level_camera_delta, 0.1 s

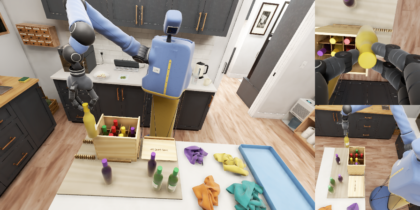R -335 482 601, -1 100 -1, -100 -1 -1, 16, tips 0 -24 176, 15 15 178, -15 15 177. Base. Camera 1016, 5 59 80, 100 -9 0

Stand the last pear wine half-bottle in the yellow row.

R534498540501500499485t500528487i500475488m500478490 B500500500
